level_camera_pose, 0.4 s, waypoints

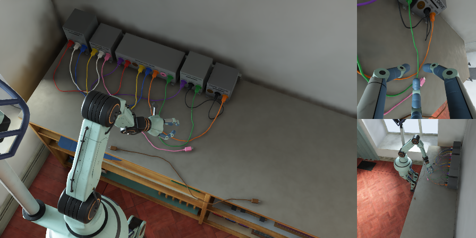R -20 1604 732, 74 63 23, 55 -37 -75, 32, tips 0 -24 147, 21 12 147, -21 12 147. Base. Camera 2512, 0 90 43, 100 0 0
R495901433574563523555463425032t500500500i500500500m500500500 B500500500

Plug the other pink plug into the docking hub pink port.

R497904413574566514548463420033i501500500m499501500
